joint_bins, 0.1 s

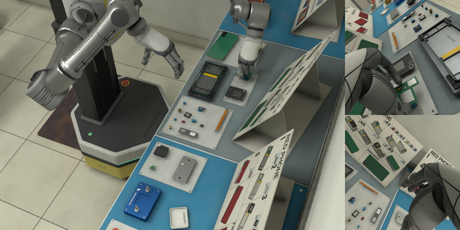R joints 61 89 -14 110 -91 99 -143, 508 -352 298, -1 -1 -100, 100 0 -1, 104, tips 9 -10 133, 25 112 135, 7 113 135, -11 113 131. L joints 72 31 -53 89 88 -69 -19, 687 -45 36, 0 0 -100, -9 100 0, 23, tips 15 -24 122, 17 -77 123, 7 -48 70, -11 -45 62. Torso joints 578. Camera 1024 -1226 1292, -31 55 -78, 91 42 -7

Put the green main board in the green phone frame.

128 128 128 128 128 128 128 255 128 128 128 128 128 128 128 128 128 128 128 128 128 128 128 128 128 128 128 19 128 128 128 128 128 128 128 128 128 128 128 128 128
